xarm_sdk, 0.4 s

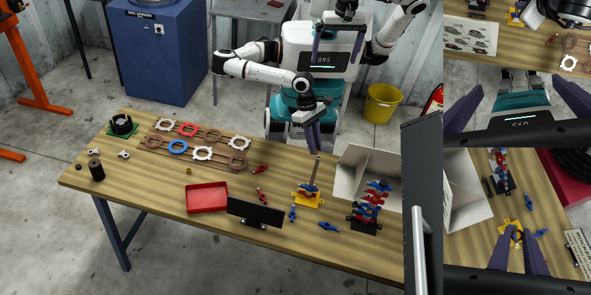R 511 -59 282, 31 29 -91, 68 -73 0, 20. L 305 -13 534, 0 0 -100, 0 -100 0, 128. Base. Camera 1437 -371 1186, -71 -3 -70, -4 100 0
right.set_servo_cartesian([511.1, -59.0, 281.5, 179.9, -25.1, 42.9])
right.set_gripper_position(134)
left.set_servo_cartesian([305.0, -13.2, 533.5, 179.9, 0.0, 0.1])
left.set_gripper_position(850)
base.move(0.0, 0.0, 0.0)

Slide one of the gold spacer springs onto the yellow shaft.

right.set_servo_cartesian([518.8, -44.0, 269.8, 179.9, -25.2, 42.9])
right.set_gripper_position(2)
